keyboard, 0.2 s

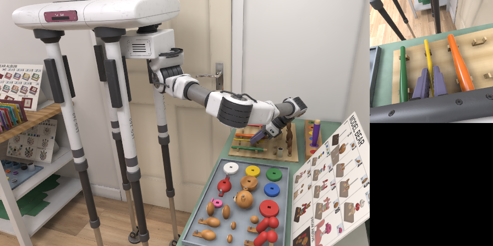R 257 581 1078, -67 72 21, 30 -1 96, 10. Base. Camera 615, -3 41 91, 100 6 0

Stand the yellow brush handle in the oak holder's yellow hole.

> d9 r18 w2 k1 l4 x10
